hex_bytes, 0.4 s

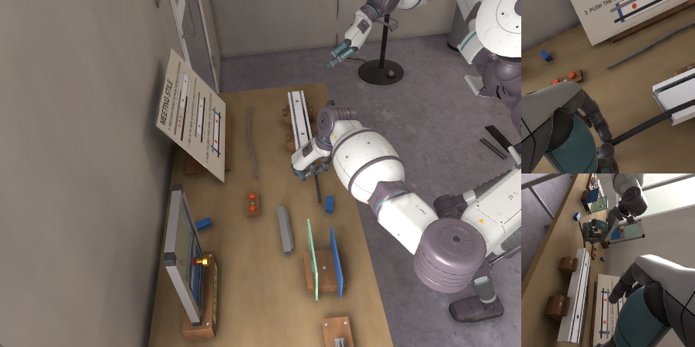R 169 823 1329, -69 72 11, -31 -15 -94, 47, tips 22 11 154, 22 104 155, 9 55 93. L 74 985 940, 26 95 16, 95 -28 12, 0, tips 25 -45 134, 29 -67 136, 9 -54 83. Base. Camera 1024, -7 71 70, 100 10 0

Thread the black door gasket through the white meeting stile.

80080080080080080098D8008008008008008008008008009BA85078682B67279EFFF8008008008008008008007F27E1800800800
